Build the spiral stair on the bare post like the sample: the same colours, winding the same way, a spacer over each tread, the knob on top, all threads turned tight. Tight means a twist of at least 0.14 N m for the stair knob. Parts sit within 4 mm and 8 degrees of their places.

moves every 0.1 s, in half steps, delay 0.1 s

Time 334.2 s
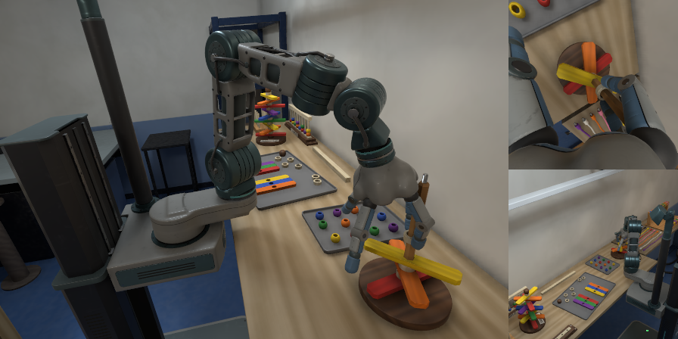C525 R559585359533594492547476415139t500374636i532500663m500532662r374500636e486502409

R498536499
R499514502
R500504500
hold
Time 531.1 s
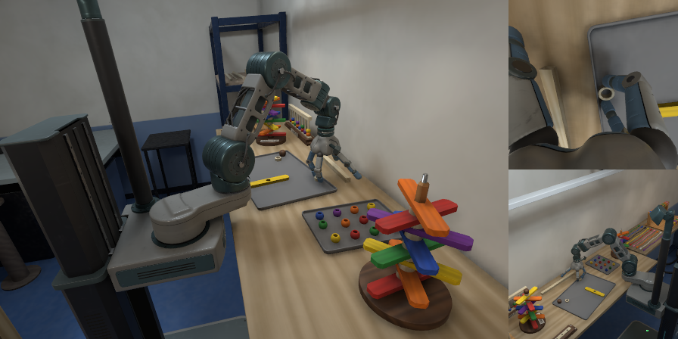C525 R555615489500600500418500557142t500374636i534500660m500534660r374500636e505514451

Ri497500501m500497501
hold
Ri497500501m500497501
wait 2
Ri497500500m500497500
Ri497500500m500497500
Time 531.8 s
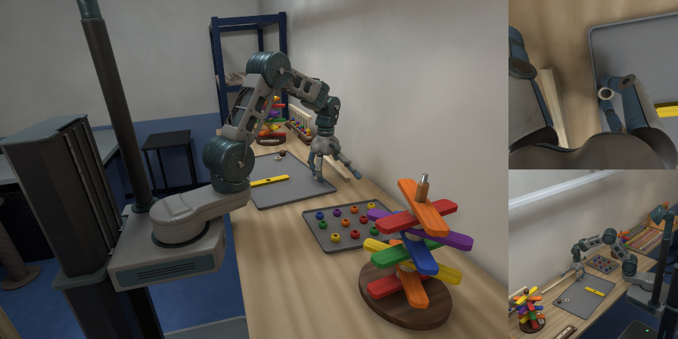C525 R555615489500600500418500557140t500374636i532500663m500532663r374500636e505514451

hold
R500500500
R500496500
R500492500
R500488500
R500488500
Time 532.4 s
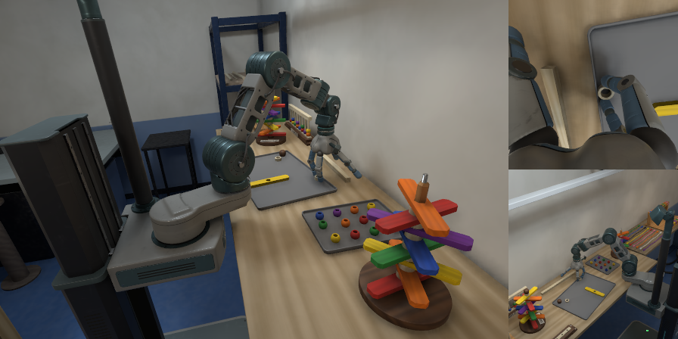C525 R555614489500600500418500557140t500374636i532500663m500532663r374500636e505514451

R500490500
hold
hold
hold
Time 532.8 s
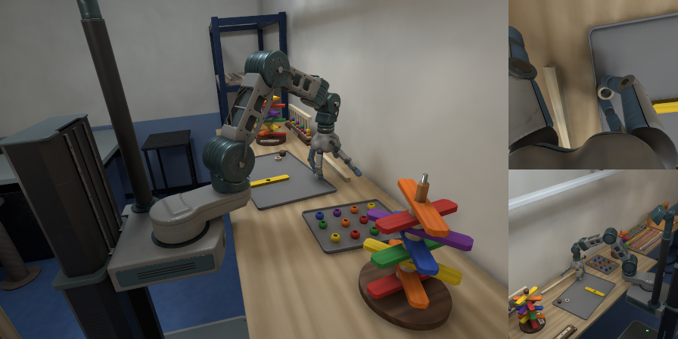C525 R555612490500600500418500557140t500374636i532500663m500532663r374500636e504513451

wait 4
R499484497
R502466490500504500500
R507448466500514500500
R512440437500524500500
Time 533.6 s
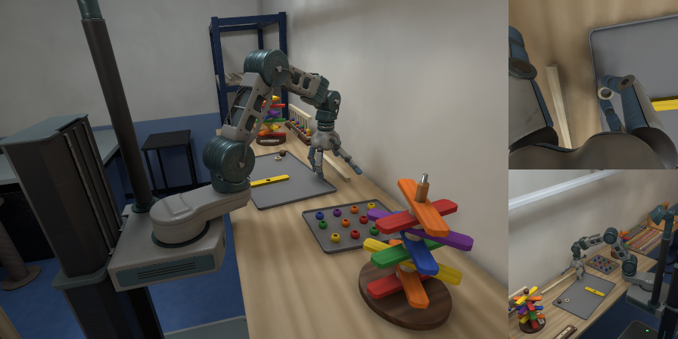C525 R555609489500600500419500558140t500374636i532500663m500532663r374500636e503512449

R516438415500534500500
R517440404499538502500e477476449
R518442400499538502500
R517442399499538502500
